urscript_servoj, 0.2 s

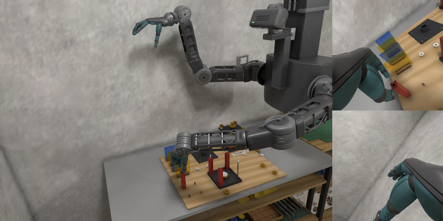R joints 89 13 -10 80 11 -94 8, 666 -286 709, 59 -6 -80, 80 -7 59, 96, tips 15 -12 123, 21 106 124, 4 106 125, -13 107 122. L joints 80 13 -91 49 118 -61 -65, 642 11 135, 1 0 -100, 0 100 0, 19, tips 15 -23 124, 15 -71 125, 6 -43 74, -10 -40 66. Torso joints 354. Base. Camera 936 878 830, -25 -88 -39, -94 32 -10
servoj([1.5491, 0.2328, -0.1684, 1.3988, 0.1843, -1.6418, 0.1354]) # right
rq_move(0) # right
set_thumb([0.015, -0.012, 0.123]) # right
set_index([0.021, 0.106, 0.124]) # right
set_middle([0.004, 0.106, 0.125]) # right
set_ring([-0.013, 0.107, 0.122]) # right
servoj([1.3943, 0.2353, -1.5939, 0.8565, 2.0629, -1.0709, -1.1420]) # left
rq_move(205) # left
set_thumb([0.015, -0.023, 0.124]) # left
set_index([0.015, -0.071, 0.125]) # left
set_middle([0.006, -0.043, 0.074]) # left
set_ring([-0.010, -0.040, 0.066]) # left
set_torso([0.354])
set_base([0.000, 0.000, 0.0000])

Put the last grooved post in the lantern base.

servoj([1.3549, 0.2154, -1.5824, 0.8158, 2.0564, -1.0566, -1.1768]) # left
rq_move(206) # left
set_index([0.015, -0.071, 0.126]) # left
set_middle([0.006, -0.044, 0.074]) # left
